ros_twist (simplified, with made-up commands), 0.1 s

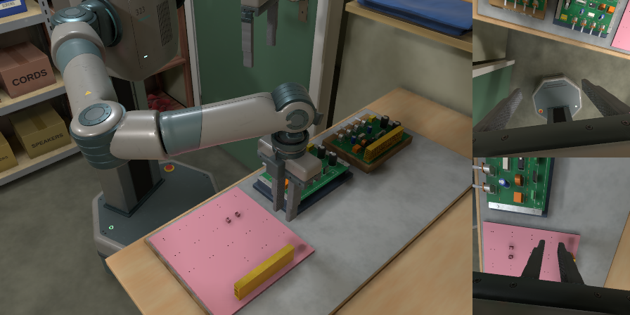R 697 -351 95, 0 1 -100, 92 -38 0, 28. L 472 -3 265, 0 0 -100, 0 -100 0, 128. Base. Camera 909 -940 753, -37 67 -64, 88 47 -2

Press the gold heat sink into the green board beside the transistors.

right_twist: {linear: {x: 0.022, y: -0.230, z: -0.011}, angular: {x: 0.00, y: 0.00, z: 0.00}}
right_gripper: {position: 0.028}
left_twist: {linear: {x: 0.000, y: 0.000, z: 0.000}, angular: {x: 0.00, y: 0.00, z: 0.00}}
left_gripper: {position: 0.128}
cmd_vel: {linear: {x: 0.000, y: 0.000}, angular: {z: 0.00}}
